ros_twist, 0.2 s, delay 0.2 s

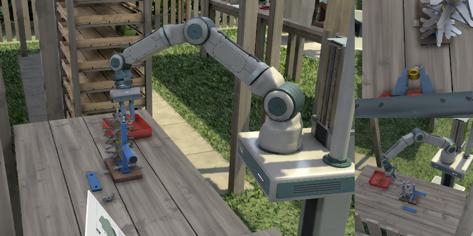R 558 -299 125, -8 37 -93, 98 22 0, 21. Camera 668 1321 791, -17 -91 -38, -98 18 1

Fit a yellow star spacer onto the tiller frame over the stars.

twist: {linear: {x: 0.017, y: 0.050, z: 0.091}, angular: {x: 0.54, y: 0.02, z: -0.43}}
gripper: {position: 0.013}
